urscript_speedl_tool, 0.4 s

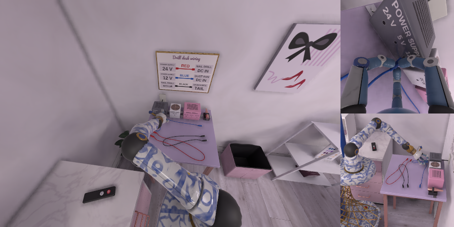R -61 707 654, 11 60 79, 89 -41 19, 10, tips 0 -14 132, 11 5 132, -12 6 132. Base. Head 4 46. Camera 743, 0 72 70, 100 0 0

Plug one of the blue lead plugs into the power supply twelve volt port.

speedl(in_tool([-0.001, 0.003, 0.009, 0.00, 0.00, 0.00]), a=5)
rq_move(255)
set_thumb([0.000, 0.000, 0.000])
set_index([-0.008, -0.003, -0.006])
set_middle([-0.001, 0.002, 0.002])
set_base([0.000, 0.000, 0.000])
set_head([0.00, 0.00])
